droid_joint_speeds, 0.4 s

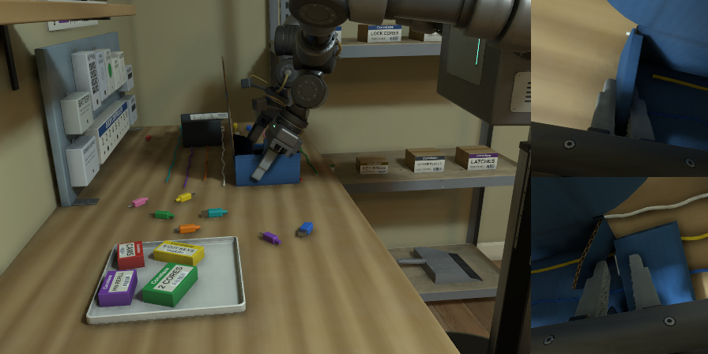R joints 102 22 -121 107 -52 -27 -17, 603 -154 38, 52 7 -85, 13 -99 0, 23. L joints 101 -2 -121 101 -70 -26 23, 566 52 30, 55 9 -83, 15 -99 0, 9. Torso joints 706. Base. Camera 490 1052 371, 6 -94 -33, -100 -5 -2

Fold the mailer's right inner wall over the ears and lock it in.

[0.00, 0.02, 0.00, 0.01, 0.02, -0.01, -0.01, 0.91, 0.01, 0.00, 0.00, 0.00, -0.01, 0.00, 0.01, 0.94, 0.000, 0.000, 0.000, -0.002]
